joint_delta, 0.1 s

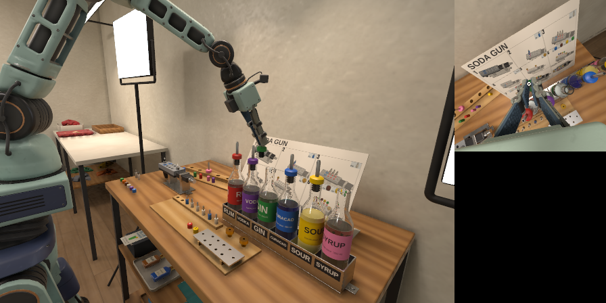R joints 23 24 -6 98 19 30 -27, 602 -264 288, 49 -12 -86, -26 -97 -1, 7. Torso joints 446. Base. Camera 63 -734 422, 63 74 -24, 77 -64 1

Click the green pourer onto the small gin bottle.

R543494493497512513479493 B500500500
